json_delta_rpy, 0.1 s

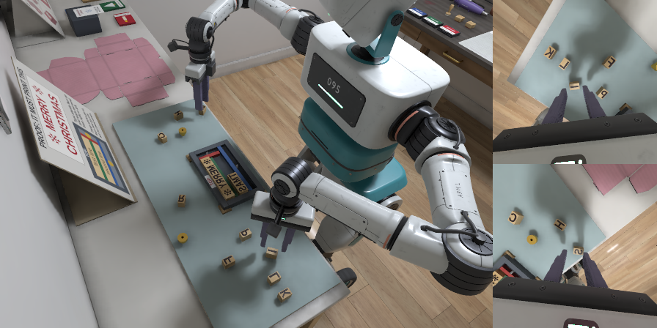R 348 -366 864, 0 1 -100, -72 -69 -1, 40. L 396 197 864, 0 0 -100, 76 -65 0, 40. Base. Camera 693 503 1626, -35 -56 -75, -88 47 7

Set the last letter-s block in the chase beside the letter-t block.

{"right": {"position": {"x": -0.5, "y": -1.9, "z": 0.0}}, "left": {"grip": 0.32}}
